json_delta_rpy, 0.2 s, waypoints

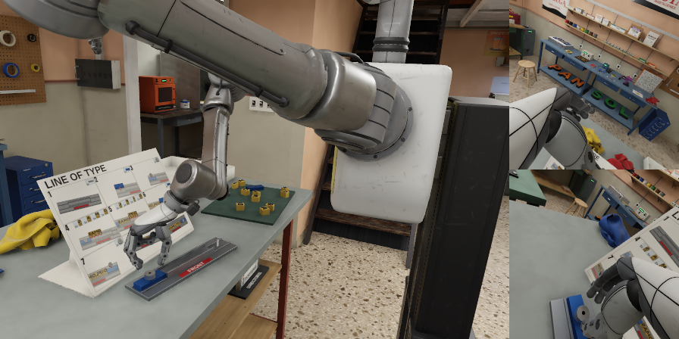R 541 113 72, 0 -1 -100, 87 50 0, 33, tips 15 26 134, 26 75 136, 7 76 136, -11 44 71. L 582 102 587, 43 -70 -57, -80 -59 11, 104, tips 9 10 133, 25 -112 135, 6 -113 135, -11 -113 131. Base. Camera 59 791 542, 30 -91 -27, -94 -33 4

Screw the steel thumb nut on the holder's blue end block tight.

{"right": {"position": {"x": 0.4, "y": 0.5, "z": -3.0}, "rotation": {"roll": 0.6, "pitch": 0.1, "yaw": 0.0}, "thumb": {"thumb_x": 0.4, "thumb_y": 0.8, "thumb_z": 0.0}, "index": {"index_x": 0.0, "index_y": 0.1, "index_z": 0.0}, "middle": {"middle_x": 0.0, "middle_y": 0.1, "middle_z": 0.0}, "ring": {"ring_x": 0.0, "ring_y": 0.1, "ring_z": 0.0}}, "left": {"position": {"x": 0.1, "y": 0.1, "z": 0.0}}}
